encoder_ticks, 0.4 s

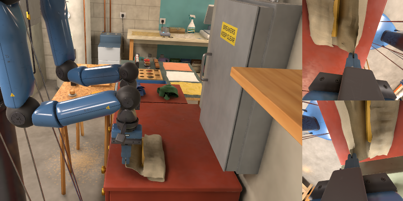R joints 1 -4 112 0 -108 -91, 404 -219 981, -1 0 -100, 100 0 -1, 2. L joints -30 3 104 0 -107 -60, 402 29 983, 0 0 -100, -100 1 0, 3. Torso joints 844. Base. Camera 417 -979 1530, 7 91 -40, 100 -5 6
2056,2003,3317,2049,819,1015,2,1704,2085,3231,2045,829,1363,3,844,0,0,2048

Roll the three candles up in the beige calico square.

2066,2028,3328,2048,782,1005,1,1718,2112,3236,2045,796,1347,5,844,0,0,2048
